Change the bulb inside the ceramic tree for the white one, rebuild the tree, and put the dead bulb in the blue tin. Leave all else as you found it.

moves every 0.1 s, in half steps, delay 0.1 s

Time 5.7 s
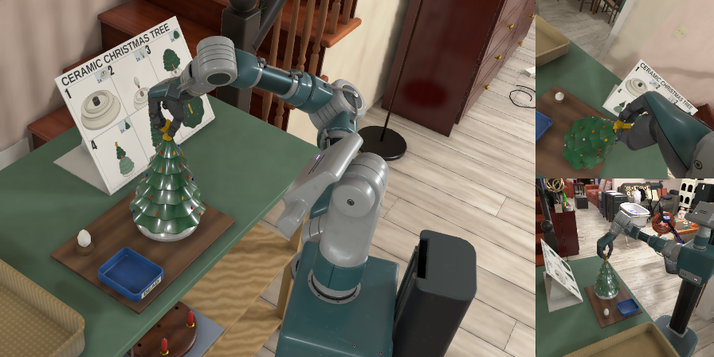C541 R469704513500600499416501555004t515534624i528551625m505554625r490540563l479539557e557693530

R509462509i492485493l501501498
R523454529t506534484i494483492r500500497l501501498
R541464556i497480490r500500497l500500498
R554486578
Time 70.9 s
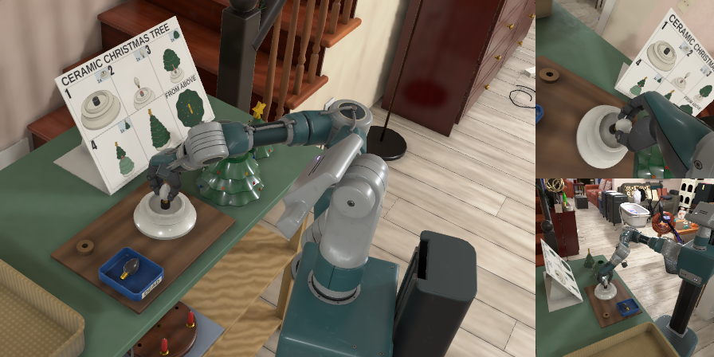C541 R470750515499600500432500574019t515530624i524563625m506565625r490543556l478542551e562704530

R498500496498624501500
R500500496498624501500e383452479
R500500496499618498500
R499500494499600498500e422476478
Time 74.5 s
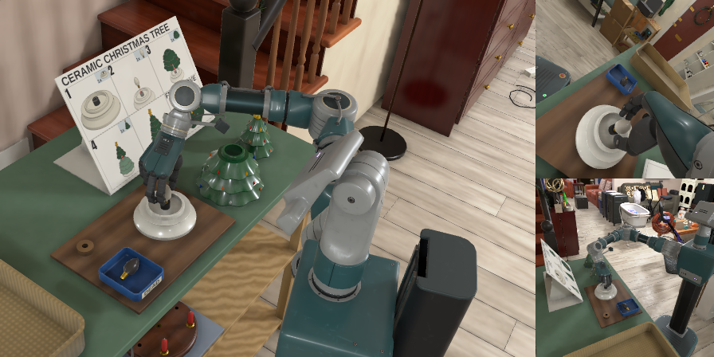C541 R469749515499600501466500406036t515522624i524572625m506572625r490540566l478539559e554699530

R500498496501382497500e396468482
R503498496501384497500
R504498498501386497500e420476477
R504498498502402499500
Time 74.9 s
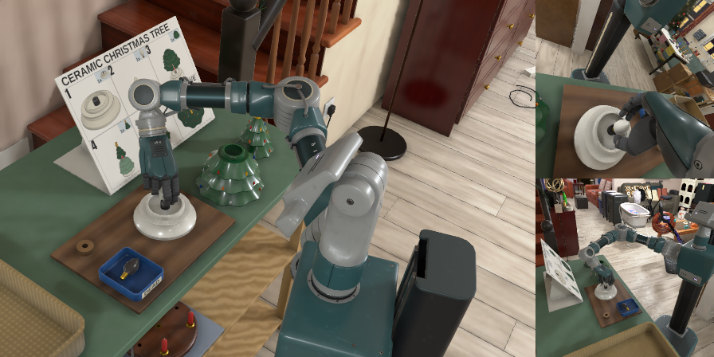C541 R469749514499600500545500411036t515522624i524572625m506572625r490540566l478539559e534693528

R502498499504424498500e458480483
R502500499502456499500
hold
hold
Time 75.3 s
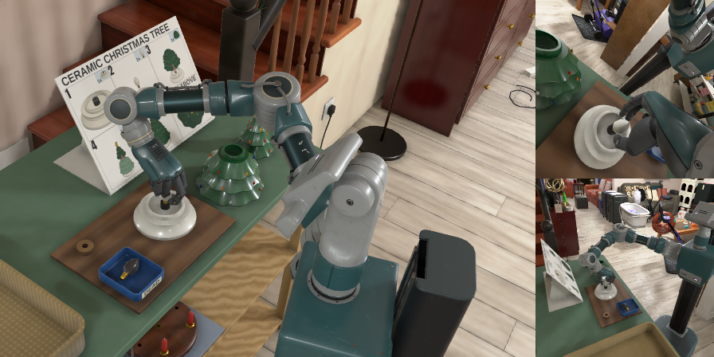C541 R470749514499600499585500447036t515522624i524572625m506572625r490540566l478539559e525689524

hold
hold
R501498497502500499500
Rt500501500i500498500m501498500
R502500499t500507500i500493500m501492500
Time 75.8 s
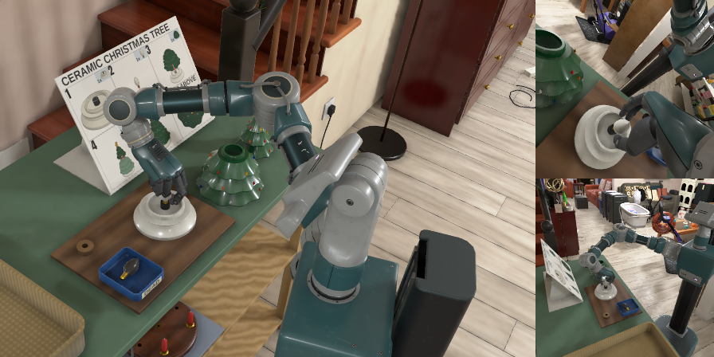C541 R470749514500600500585500448035t515522624i524572625m506572625r490540566l478539559e525689524

R503500501500502500500t500506500i500494500m500494500
Ri500498499m500498499r500500499
R503498501500500500500t501509498i500497499m499497498r500500497l501500498
Rt501513497i499495499m500495498
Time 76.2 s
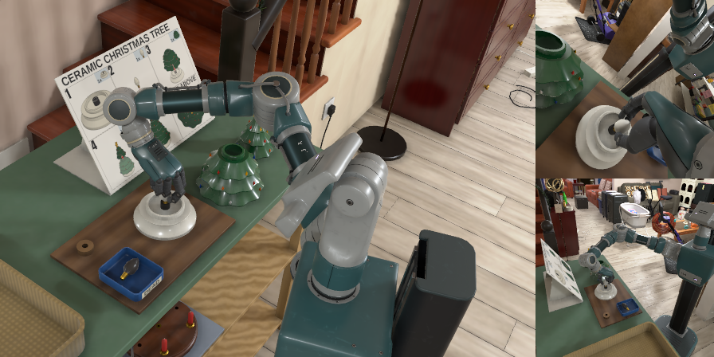C541 R470749515500600500585500447025t515526624i524566625m506566625r490540566l478539559e525689524

R504498498500504500500r500500497l501500497
R503498496500524500500t501512497i499496499m500495499r500500497
R503500496501550502500t502513497i500495499l501500498
R503500496501582502500m500495499r500500497l500500498e545510516
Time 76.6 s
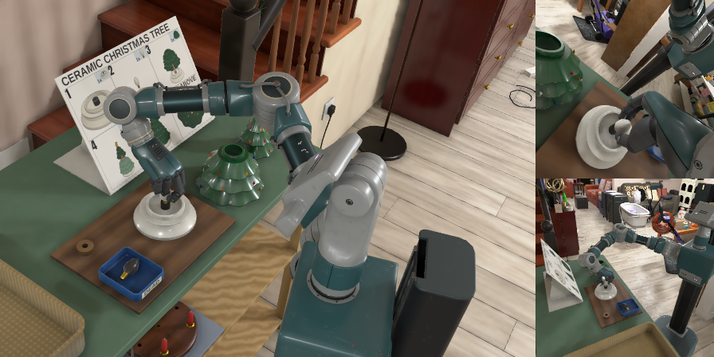C541 R470749515500600500579500439020t515529624i523564625m506564624r490540562l479539556e527690525

R503500496501608502500l500500498
R501500497501622502500r500501497l500500498
R501500497499624503500r500501497l500501498
R501500497499624503500
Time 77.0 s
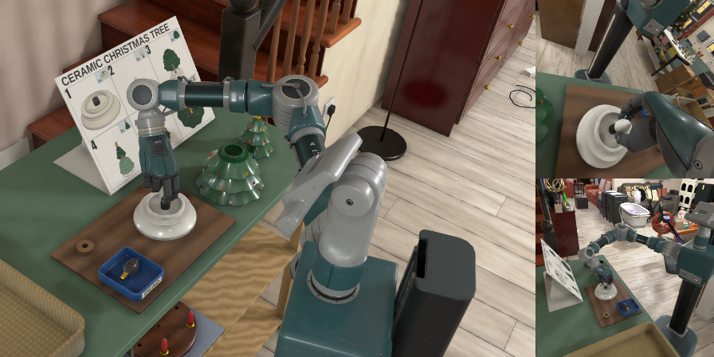C541 R470749515500600501528501404020t515529624i524564625m506564625r490540559l479540554e538693528

R502502499499626503500
R502500499501624502500r500501499l500501498
R500502500501620502500
R499502498499614503500
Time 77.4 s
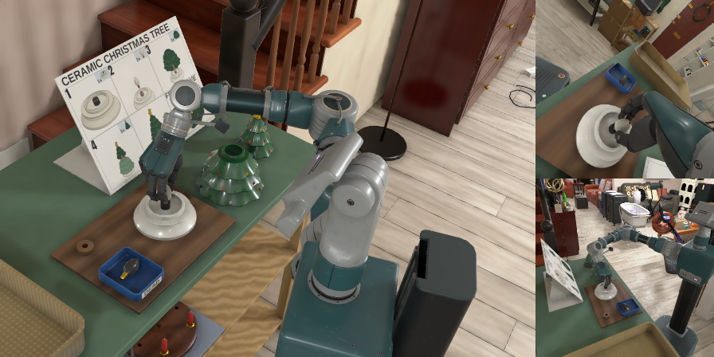C541 R470749515501600500438501422020t515530624i524564625m507564625r490541557l478541552e564704530

R500500500500606504500m499494498r499501499
R500500500502602504500
R497500499501600502500
R497500499501600502500
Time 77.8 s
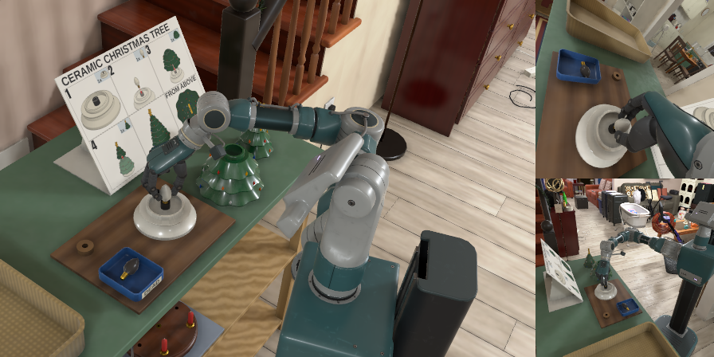C541 R470750515500600500403500475019t516530624i524564625m506564625r490542556l478541551e573709528

R497500499501600502500
R497500499501602502500t499512496m500496498r500501500
R497500499501606502500
R497500499500612500500
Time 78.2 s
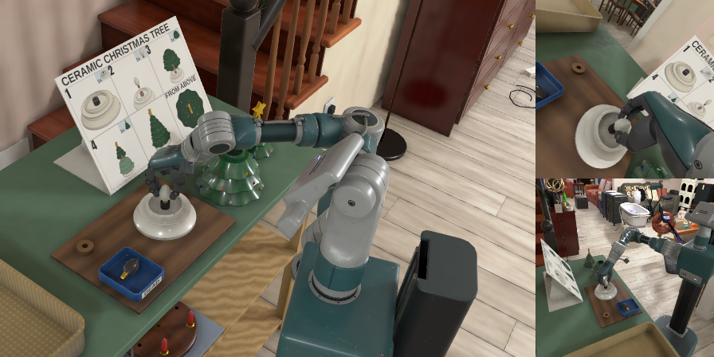C541 R470750515500600500410500543019t516529624i524564625m506563625r490542556l478541551e571708529

R497500499500618500500e390442507
R497500499500622500500
R499498498502624499500e373428486
R499500498501626497500
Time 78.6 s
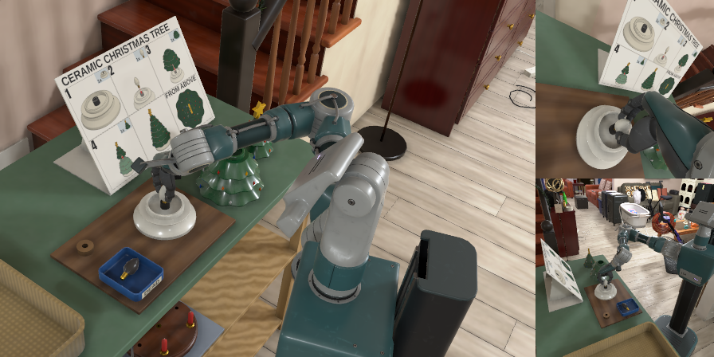C541 R469750515498600499478500598019t514529624i524564625m506564624r490543556l478541551e545695530

R501498497501618497500
R503500496499600498500e426484481
R503500496499578498500e449482483
R503500496499556498500
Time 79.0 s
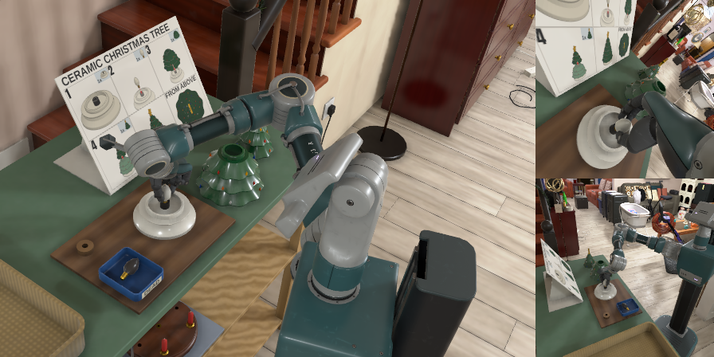C541 R469750515499600500545501589019t514530623i524564625m506564624r490543556l478541551e531690526

R502500495499534498500
R503500496500516500500
hold
Rt502511497i498494498m500494498
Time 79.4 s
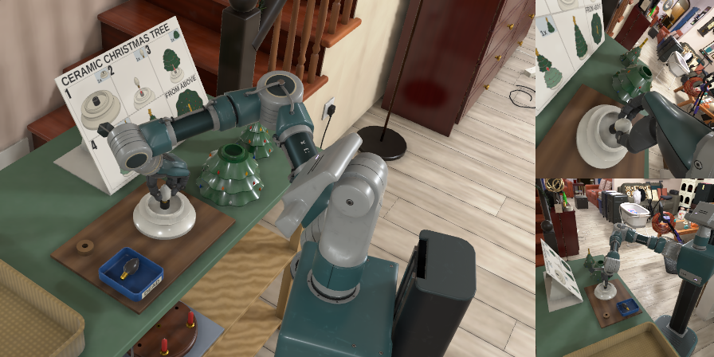C541 R469750515499600500568500573019t514530623i524564625m506564624r490543556l478541551e526689525

hold
Rt501510498i499495499m500495499
Rt500504499i500498499m500498499
R503498496500498500500t499500500i501500500m500501500
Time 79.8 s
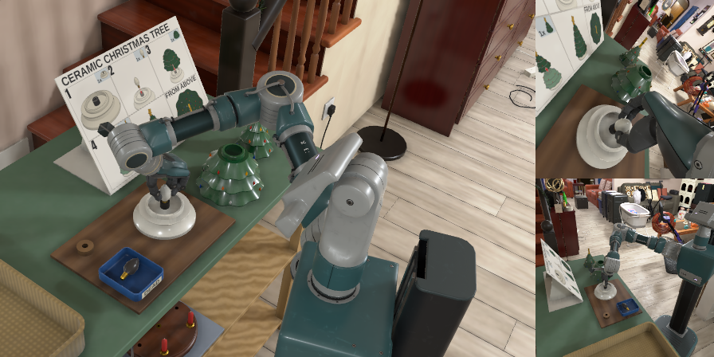C541 R469750515499600500568500573020t515530624i523564625m506564624r490543556l478541551e526689525

Rt499499500i500501500m500502500
R501500497500496500500t499498500i500502500m500502500
R501500497500478500500t499498500i500502500m500503500
R501498497500452500500t500496500i500505500m500505500
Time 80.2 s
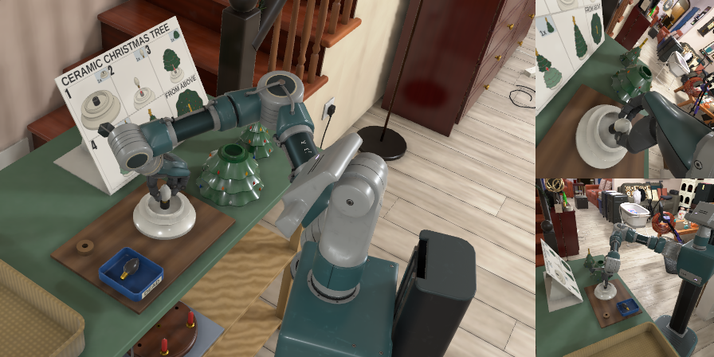C541 R469750515500600500566500575024t515527624i524566625m506566624r490543556l478541551e527689525

R502496499500422500500t500495500i500505500m500505500r500498504l501498503e549502514
R502498499500400500500r500499504l501498505
R502498499502388499500t500497500m500502500r500498507l500499504
R502498499502386499500m501501501l500499505
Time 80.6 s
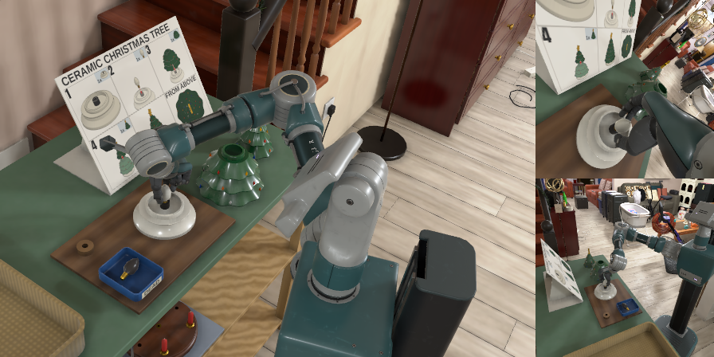C541 R469750515500600499515501599034t514523624i524572625m506571624r490541560l479539554e540691528

R502498499502384499500r500499505
R502498499500384500500m500501501r500500502l501500504
R502498499500386500500i500501500r500500502l501500502
R502498499500388500500
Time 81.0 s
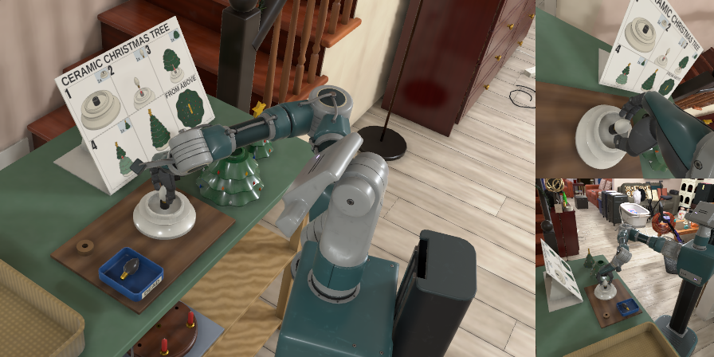C541 R469750515501600500439500580035t514522624i524572625m506572626r490540565l479539559e562703530

R502500499500392500500
R502500499498398501500e559542484
R501500497498402501500
R499498498498402501500
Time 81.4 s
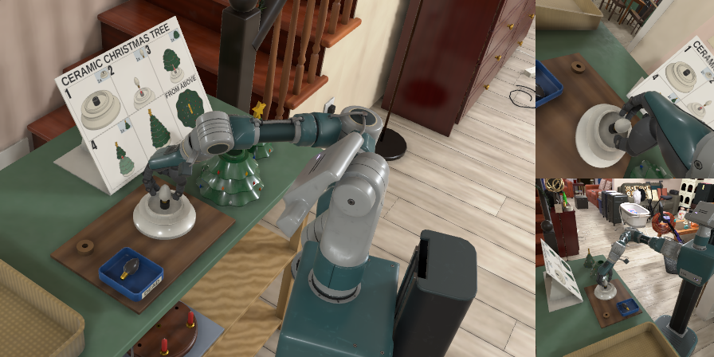C541 R469750515501600501402500518036t514522624i524573625m506573626r490540566l479539560e573710528

R499498498498402501500
R501498497497400499500
R501498497499396498500
R501498497500390500500
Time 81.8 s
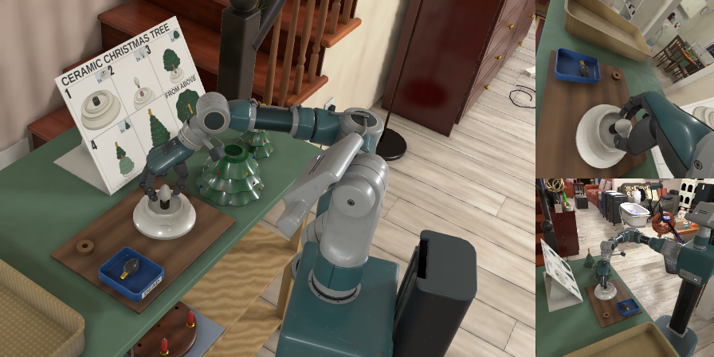C541 R469750515500600500408500460036t514522624i524573625m506573626r490540566l479539560e571708529

R501498497500386500500e417450507
R501498497499384498500
R501496497499384498500
R503500496499382498500
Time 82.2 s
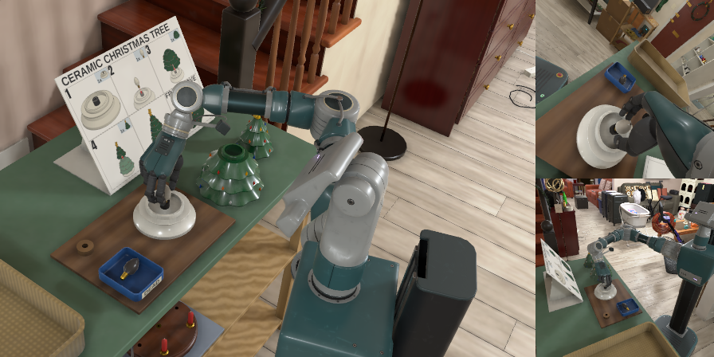C541 R470750515499600501462500407036t514522624i524573625m506573626r490540566l479539560e555699530

R503500496499382498500
R503500496501382497500e404476480
R501498497502384499500
R502498499502398499500e436474478
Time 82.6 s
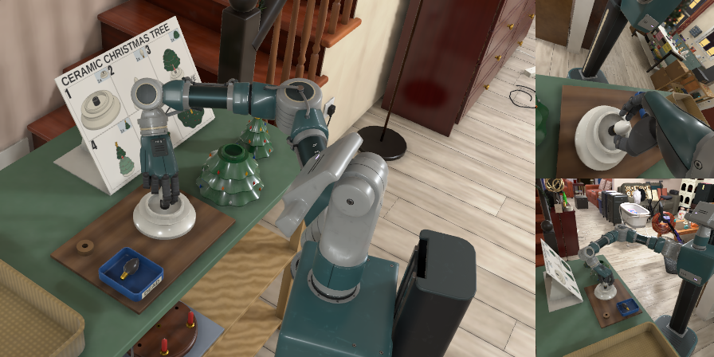C541 R470750515499600499550500414036t514522624i524573625m506573626r490540566l479539560e531692527

R503498501503420496500
R504498500503450496500
hold
hold
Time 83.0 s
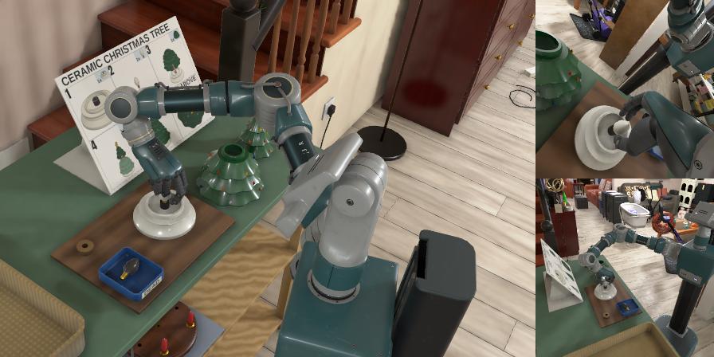C541 R470749515500600499585500447036t514522624i524573625m506573626r490540566l479539560e525690525

hold
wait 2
R500498500m500498500
R498498501501502502500t501506501i500495501m500493500
R498498501501500502500t501511501i500489501m500489500
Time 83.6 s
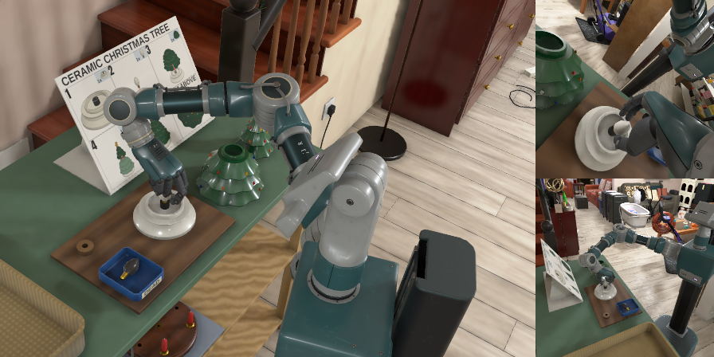C541 R470749515500600500585500447036t514522624i524573625m506572626r490540566l479539560e525690525

R500500500i500489500m500494499
Rt500502500i499494500m500495500
R504500498500506500500t500504498i499498499m500497499
R503500496500526500500t501509497i499497499m500495498r500500498l500501498
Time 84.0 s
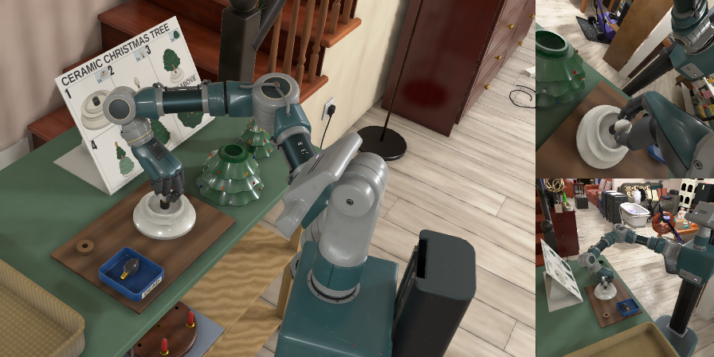C541 R469749516499600500585501447022t515527625i524563626m506564626r490540566l479539560e525690525

R501500497500552500500t501512496i499496498m500495497r500500497l501500497
R501500497500584500500t501512497m500495498e547508515
R501500497501610502500r500500497l501500497
R501498497501622502500i500495499m500494498r500500497
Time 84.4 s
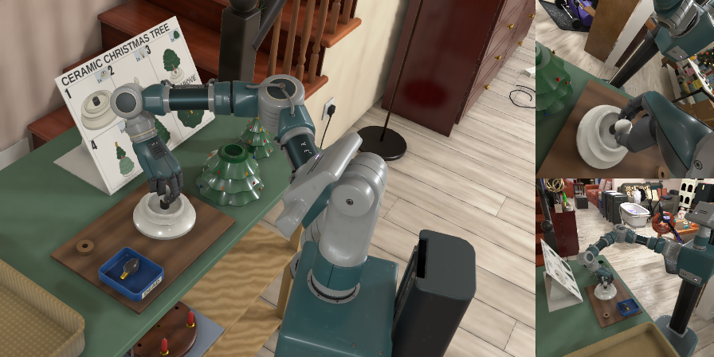C541 R469750516500600500563500422020t515529624i524563625m506564625r490540563l479539557e529691526

R501498497499624503500t500512497i499494499m500493498l500500498e605526520
R501500497499624503500t501514496i499493498m500492497r500500497l500500498
R501500497501624502500l500500498
R500500500501622502500r500501497l500501498
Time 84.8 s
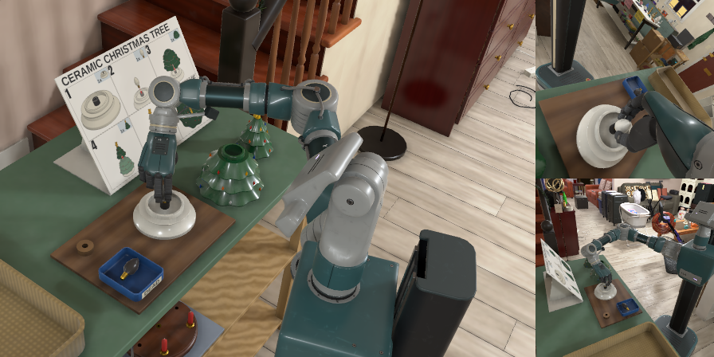C541 R469750515500600500483500401019t515529624i524563625m506564625r490540560l479539554e549696530

R500500500502620504500l500501498
R500500500502612504500t500514496r500501498
R501500497499604503500
R499500498499600503500r500501499l500501499
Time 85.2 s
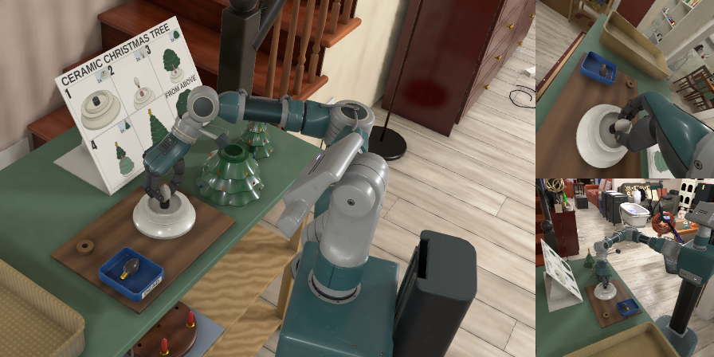C541 R469750515500600500412500453019t516529624i524563625m506564625r490541557l478540552e571708529

R500500500501600502500
R499498498501600502500
R500498500501602502500r499501499l500501500
R500498500501604502500
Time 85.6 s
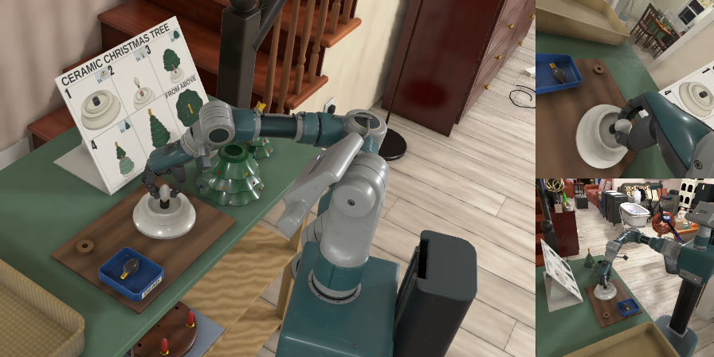C541 R469750515500600500401500511019t515529624i524563625m506564625r490542556l478541551e573709528

R499498498501608502500
R498498496501612502500e411448510
R498498496499618503500
R501498497500622500500e380428496
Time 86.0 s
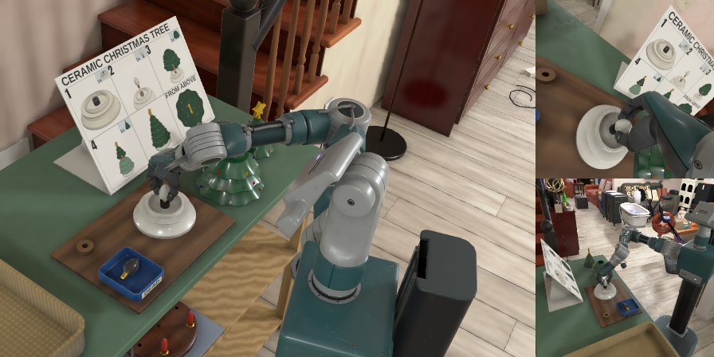C541 R469750515500600500434500575019t515529624i524563625m506564625r489542556l478542551e562703530

R500500496500624500500
R500498496500624500500
R502500495500616500500e404472478
R502500495497598499500
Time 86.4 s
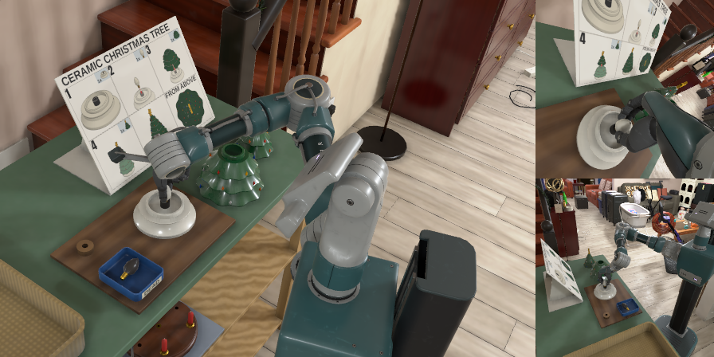C541 R469750516499600500523500597019t514530624i524563625m506564625r489542556l478542551e534690527

R503498492497576499500
R504498494497552499500
R502500495500532500500
Rt501509498i499496499m499493497r500501500
